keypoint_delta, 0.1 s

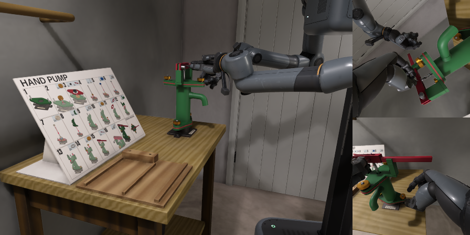R 136 154 1108, -32 77 -55, -87 0 50, 10, tips 17 28 123, 25 65 125, 6 44 75, -13 40 67. L 68 68 992, -89 2 46, -46 0 -89, 4, tips 16 -35 123, 24 -58 125, 6 -53 124, -14 -43 56. Base. Camera 326, 0 26 97, 100 -1 0

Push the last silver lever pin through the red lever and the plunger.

R500500500t500499500i500500500m500499500r500500500 L496500501502500504498500496t502488496i499511496m500501499r500500500 B500500500
